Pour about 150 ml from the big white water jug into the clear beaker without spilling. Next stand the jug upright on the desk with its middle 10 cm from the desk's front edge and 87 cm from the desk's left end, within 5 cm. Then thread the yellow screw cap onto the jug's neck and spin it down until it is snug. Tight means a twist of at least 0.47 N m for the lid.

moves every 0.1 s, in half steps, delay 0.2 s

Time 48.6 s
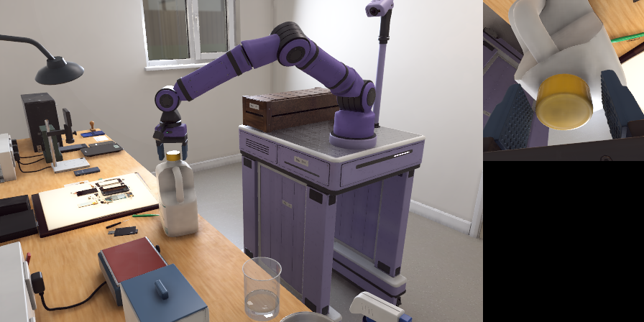C520 R442599538500600500400500501066e538510549

R501470502
R503454503
R507442502499500503500
R523446500495500510500
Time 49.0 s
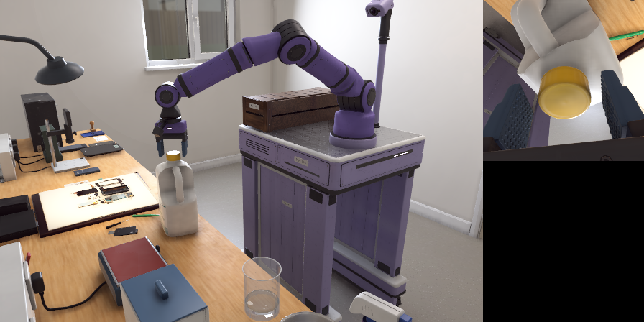C520 R442595538499600500400499501066e539509549

R539456496490500519500
R552464495488500524500
R558470495489500528500
R555478494490500525500
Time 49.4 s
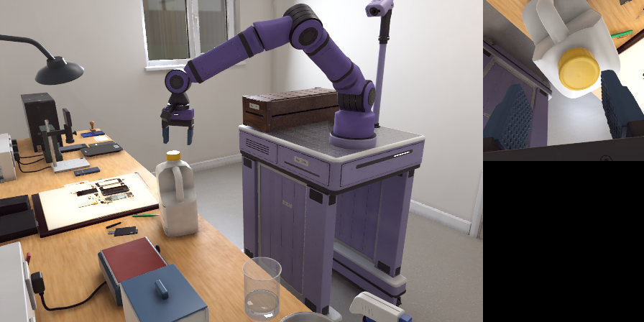C520 R448584537489599495401489501066e547498550

R548482497491500521500
R536484499491500516500
R524488502495500510500
R511494502498500505500
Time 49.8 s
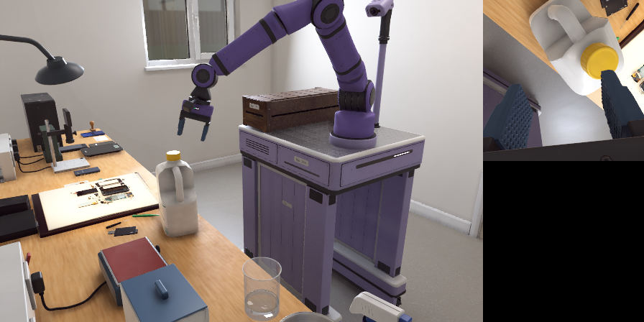C520 R459580536472595487404472503066e562483552

hold
R501498502
hold
hold
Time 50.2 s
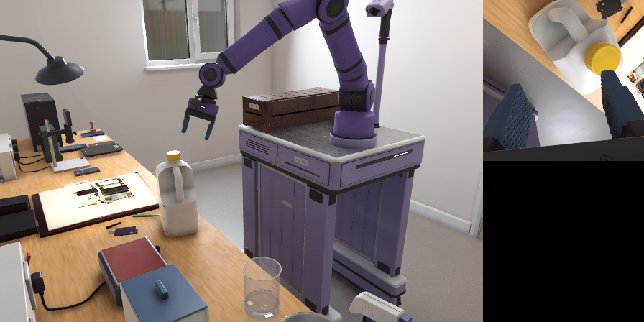C520 R461579536468594485405468503066e566479554

hold
R500496504
R498496505
hold
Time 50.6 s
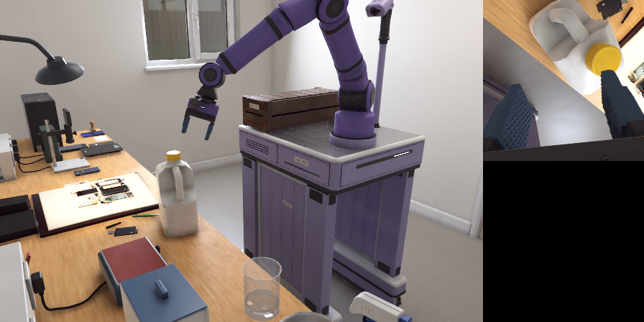C520 R461579536468594485405469503066e566479554

hold
R501498502
hold
hold
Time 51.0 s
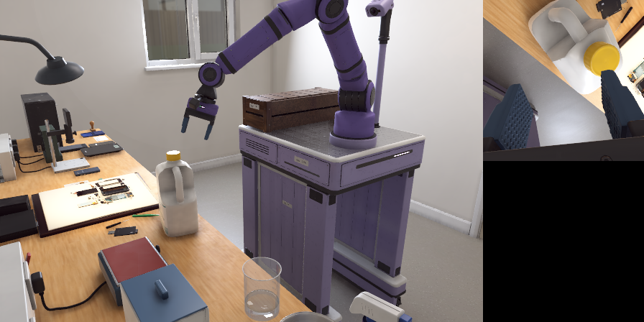C520 R461579536468594485405469503066e566479554

hold
hold
hold
hold
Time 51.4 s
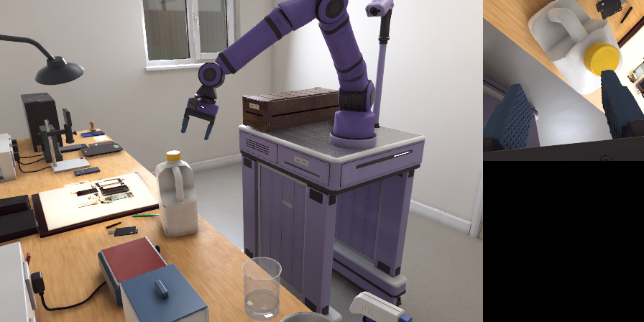C520 R461579536468594485405469503066e566479554

hold
hold
hold
hold
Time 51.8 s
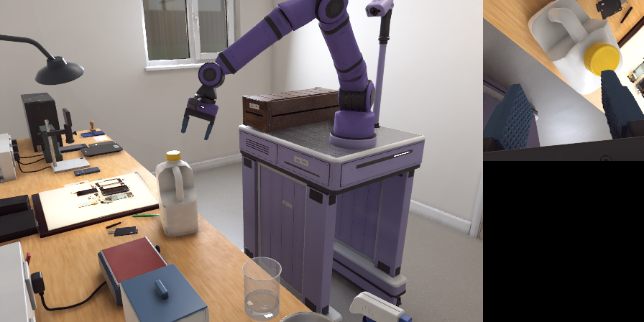C520 R461579536468594485405469503066e566479554

hold
hold
hold
hold
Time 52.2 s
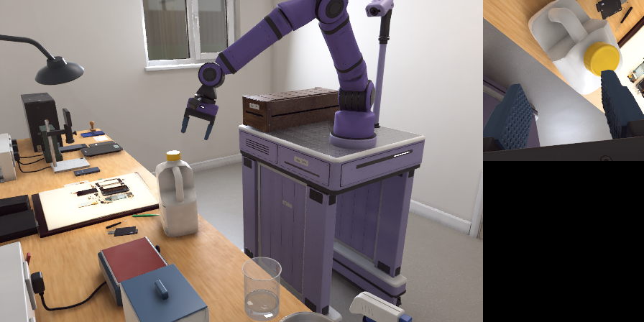C520 R461579536468594485405469503066e566479554

done
